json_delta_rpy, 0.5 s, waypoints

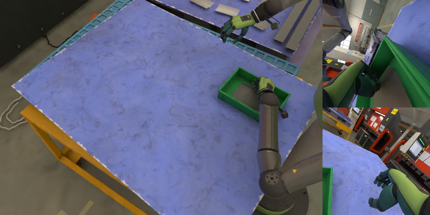R 463 -326 1114, 31 7 -95, 92 22 32, 41, tips 15 19 124, 21 75 125, 4 75 125, -12 76 122, -28 78 109. L 312 -165 961, 28 -48 -83, 55 79 -27, 1, tips 13 -40 123, 21 -54 126, 5 -57 126, -12 -46 119, -28 -52 109. Camera 687 665 1995, 6 -56 -83, -100 -9 -1

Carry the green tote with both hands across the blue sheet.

{"right": {"position": {"x": -51.4, "y": 51.8, "z": -34.4}, "rotation": {"roll": -5.1, "pitch": 13.1, "yaw": 13.8}, "thumb": {"thumb_x": -0.2, "thumb_y": -0.3, "thumb_z": 0.0}, "index": {"index_x": 0.0, "index_y": -0.2, "index_z": -0.2}, "middle": {"middle_x": 0.0, "middle_y": 0.6, "middle_z": 0.7}, "ring": {"ring_x": 0.0, "ring_y": -0.2, "ring_z": 0.0}, "little": {"little_x": 0.1, "little_y": -0.1, "little_z": 0.0}}, "left": {"position": {"x": 8.5, "y": 26.7, "z": 69.8}, "rotation": {"roll": 3.0, "pitch": -1.3, "yaw": 0.0}, "grip": 0.43, "thumb": {"thumb_x": 2.2, "thumb_y": 20.3, "thumb_z": 1.4}, "index": {"index_x": -1.0, "index_y": -21.6, "index_z": -0.5}, "middle": {"middle_x": -1.2, "middle_y": -18.5, "middle_z": 0.1}, "ring": {"ring_x": -1.2, "ring_y": -28.6, "ring_z": 2.2}, "little": {"little_x": -0.2, "little_y": -24.4, "little_z": 0.2}}}
